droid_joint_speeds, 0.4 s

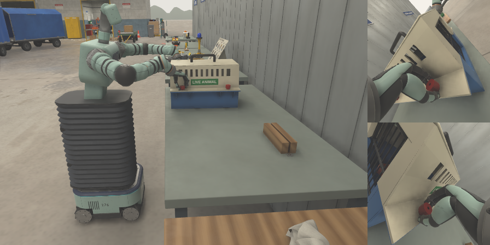R joints 63 74 -48 127 68 -64 65, 525 -166 144, 21 10 -97, 86 46 23, 26, tips 11 17 104, 18 57 105, 3 55 105. L joints 66 75 -50 108 115 -49 -9, 539 171 145, 12 -21 -97, -46 85 -24, 27, tips 13 -19 105, 18 -59 106, 3 -57 106. Torso joints 177. Base. Camera 460 -1630 507, 4 93 -37, 100 -5 -2

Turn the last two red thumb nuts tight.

[-0.08, -0.14, 0.22, -0.83, 2.23, 0.16, -3.24, 0.59, 0.002, -0.006, 0.000, 0.000, 0.006, 0.000, 0.000, 0.009, 0.000, 0.09, 0.04, -0.18, 0.61, -1.97, -0.34, 2.91, 0.60, 0.000, 0.001, -0.002, 0.000, -0.006, -0.003, 0.000, -0.012, -0.002, 0.002, 0.000, 0.000, 0.000]
